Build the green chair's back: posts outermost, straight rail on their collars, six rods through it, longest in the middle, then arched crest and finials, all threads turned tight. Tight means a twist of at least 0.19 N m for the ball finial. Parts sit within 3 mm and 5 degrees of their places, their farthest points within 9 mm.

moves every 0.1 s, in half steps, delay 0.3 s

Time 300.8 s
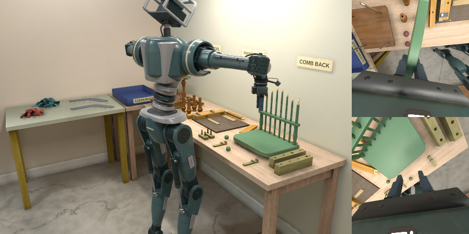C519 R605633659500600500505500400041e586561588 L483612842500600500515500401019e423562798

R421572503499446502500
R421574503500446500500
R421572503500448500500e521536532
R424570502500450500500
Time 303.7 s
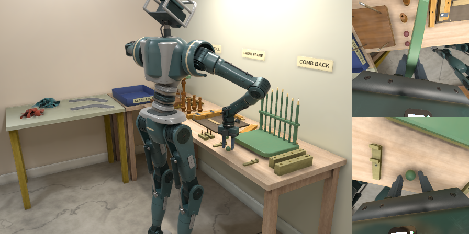C519 R567691668500600500584500446041e594592613 L483612842500600500515500401019e423562798

hold
R500500500498500499460
hold
R500500500500500500500
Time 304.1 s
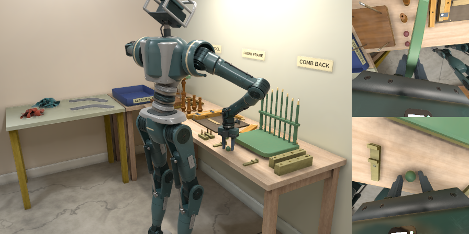C519 R567692668500600500584500446041e594592614 L483612842500600500515500401019e423562798

hold
hold
hold
hold
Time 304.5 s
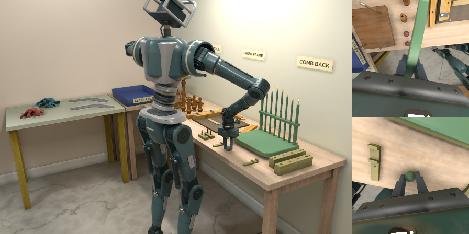C519 R567692669500600500584500446026e594593614 L483612842500600500515500401019e423562798

hold
R500480500 L517496484500506500500
R500458500 L536492467500512500500
R500436500 L555490448500518500500
R500420500 L566488436500524500500e526492512
R499412502 L575486429500526500500e536494513
R499416502 L576484427500526500500e544498515
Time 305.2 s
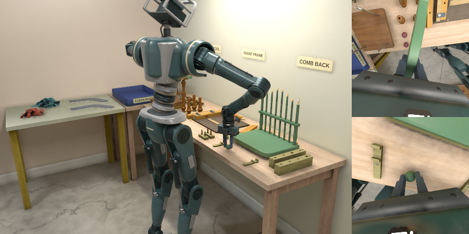C519 R567688669500600500584500446026e594590612 L487611839500600500511500401019e424562798

R499436502 L577486425500528500500
R500456500 L578486426500528500500
R500476500 L577486428498526499500
L577486428498526499500
